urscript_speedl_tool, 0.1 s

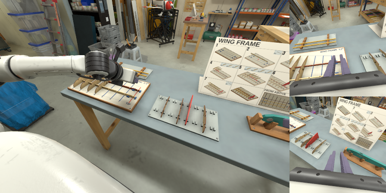R 408 253 163, 2 67 74, 100 -1 -3, 20. L -56 319 467, 31 67 68, 91 0 -41, 18. Base. Head 28 43. Camera 404, 0 68 73, 100 0 0

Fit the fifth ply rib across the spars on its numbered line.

speedl(in_tool([0.000, 0.000, 0.000, 0.00, 0.00, 0.00]), a=5) # right
rq_move(216) # right
speedl(in_tool([-0.007, 0.228, 0.000, 0.00, 0.00, 0.00]), a=5) # left
rq_move(218) # left
set_base([0.000, 0.000, 0.00])
set_head([0.00, 0.00])
